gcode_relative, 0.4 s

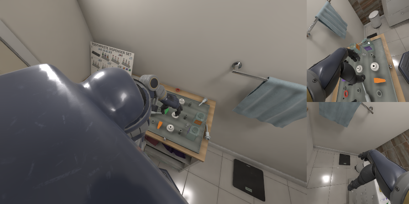R 412 -361 289, 0 0 -100, 100 9 0, 96, tips 15 -12 123, 21 106 124, 4 106 125, -13 107 122, -28 104 102. L 323 291 176, -1 1 -100, -81 58 1, 56, tips 15 -11 124, 24 -82 126, 6 -83 126, -10 -40 66, -22 -39 59. Base. Head 58 53. Camera 72 62 720, 32 50 -80, 85 -53 0

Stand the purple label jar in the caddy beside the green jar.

T2 G91 G1 X59.1 Y-98.1 Z-4.2 A0.2 B0.0 C-11.0 S56.5
